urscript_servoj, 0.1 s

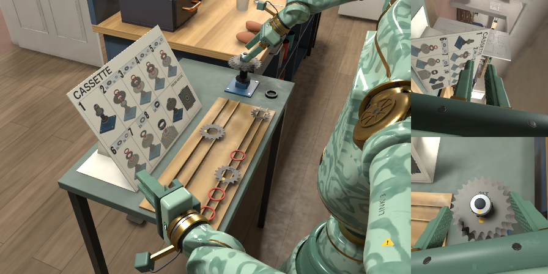R joints 108 86 -120 121 -132 43 23, 476 -376 145, 64 18 -75, 27 -96 -1, 84. L joints 43 99 -77 125 -89 -41 93, 439 354 229, 88 -47 -1, 0 -1 100, 17. Torso joints 367. Base. Camera 152 741 734, 30 -70 -64, -92 -40 1
servoj([1.8873, 1.5094, -2.0981, 2.1166, -2.3042, 0.7458, 0.3983]) # right
rq_move(61) # right
servoj([0.7493, 1.7222, -1.3405, 2.1832, -1.5508, -0.7195, 1.6155]) # left
rq_move(215) # left
set_torso([0.367])
set_base([0.000, 0.000, 0.0000])

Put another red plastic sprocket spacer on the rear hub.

servoj([1.9076, 1.5334, -2.0604, 2.2126, -2.2666, 0.8098, 0.3140]) # right
rq_move(132) # right
servoj([0.7494, 1.7213, -1.3401, 2.1818, -1.5512, -0.7184, 1.6160]) # left
set_base([0.000, 0.000, 0.0002])
